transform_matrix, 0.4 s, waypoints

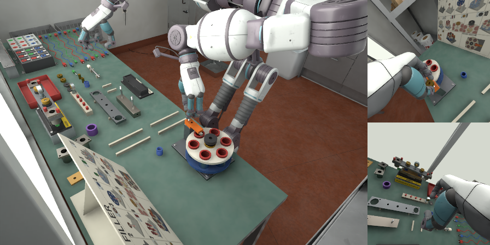R 682 -220 245, 0 0 -100, 97 -26 0, 26, tips 24 26 134, 25 90 136, 9 54 93. L 562 240 155, -1 0 -100, -25 -97 1, 18, tips 22 -37 153, 34 -76 155, 9 -75 154. Base. Camera 1019 753 710, -48 -57 -67, -78 62 3
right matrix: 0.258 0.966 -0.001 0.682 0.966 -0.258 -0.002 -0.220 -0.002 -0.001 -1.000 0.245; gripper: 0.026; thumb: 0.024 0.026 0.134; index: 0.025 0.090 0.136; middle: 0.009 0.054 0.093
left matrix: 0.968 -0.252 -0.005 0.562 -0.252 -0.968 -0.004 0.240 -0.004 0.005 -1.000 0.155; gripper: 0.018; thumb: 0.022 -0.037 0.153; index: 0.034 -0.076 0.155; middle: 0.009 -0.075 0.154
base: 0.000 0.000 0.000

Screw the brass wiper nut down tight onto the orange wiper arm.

right index: 0.024 0.091 0.135; middle: 0.009 0.055 0.092
left matrix: 0.959 -0.250 0.134 0.560 -0.251 -0.968 -0.003 0.240 0.131 -0.031 -0.991 0.150; gripper: 0.003; thumb: 0.024 -0.052 0.149; index: 0.033 -0.067 0.153; middle: 0.009 -0.069 0.152
